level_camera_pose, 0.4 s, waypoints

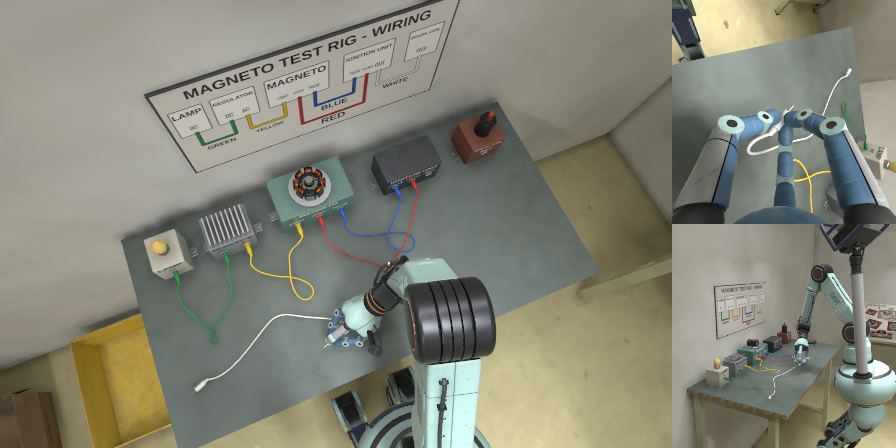R 4 1105 89, -57 71 -41, -80 -35 49, 6, tips 0 -12 146, 7 4 144, -10 8 146. Base. Camera 2003, 1 95 32, 100 -1 0
R501776272443571459420465549006t500500500i500500500m500500500 B500500500

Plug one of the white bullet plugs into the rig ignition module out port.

R518775280434572478439466571000t500502499i501500501m502496499
